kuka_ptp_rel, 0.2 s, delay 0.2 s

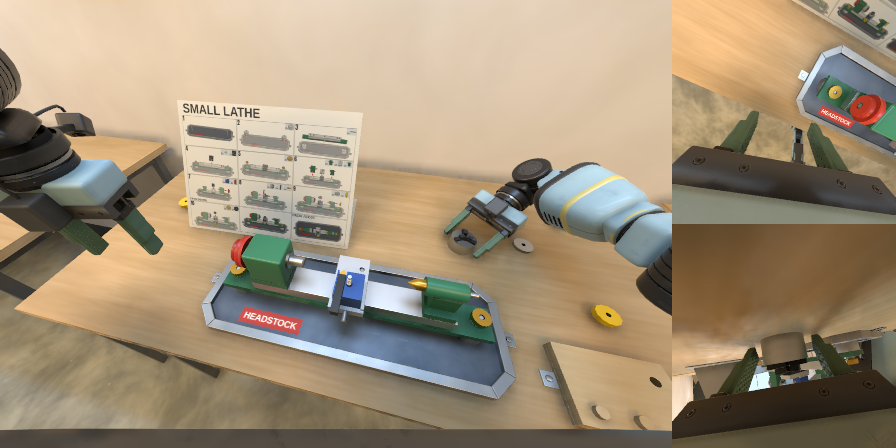R joints 105 40 -91 44 139 -103 63, 546 -306 18, -41 71 -57, -86 -51 -1, 74. L joints 139 65 -90 123 108 -101 -120, 397 298 192, 1 0 -100, 1 -100 0, 69. Torso joints 397. Base. Head 0 46. Camera 198 0 442, 69 0 -72, 0 -100 0

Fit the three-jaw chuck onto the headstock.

R: PTP_REL {A1 -0.01, A2 -0.11, A3 0.02, A4 -0.26, A5 -0.04, A6 -0.12, A7 0.02}
R: GRIP(44.4)
